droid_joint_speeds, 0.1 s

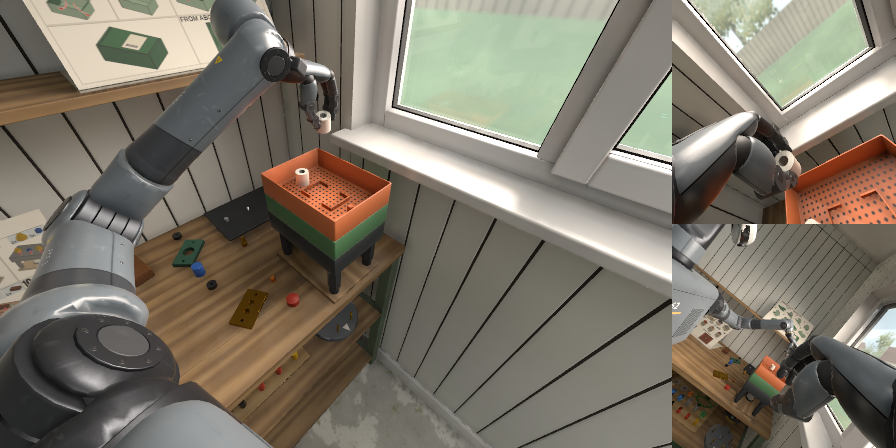R joints 9 60 41 132 137 -82 -21, 361 -205 440, 10 57 -82, 14 80 58, 24, tips 16 26 124, 25 67 124, 6 67 125, -13 40 66. L joints 34 71 0 111 66 -79 25, 611 354 394, 23 -5 -97, -97 12 -23, 22, tips 16 -26 124, 25 -65 125, 6 -64 125, -13 -42 57. Torso joints 702. Base. Head 30 42. Camera 123 42 614, 64 37 -67, 50 -87 0

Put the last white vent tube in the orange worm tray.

[0.02, 0.02, -0.01, -0.02, 0.00, 0.00, 0.01, 0.75, 0.000, 0.000, 0.000, 0.000, 0.000, 0.000, 0.000, 0.000, 0.000, 0.000, 0.000, 0.000, 0.01, -0.08, -0.16, 0.40, 0.29, -0.09, -0.14, 0.92, 0.000, 0.000, 0.000, 0.000, 0.000, 0.000, 0.000, 0.000, 0.000, 0.000, 0.000, 0.000, -0.008, 0.000, 0.000, 0.00, 0.00, 0.00]
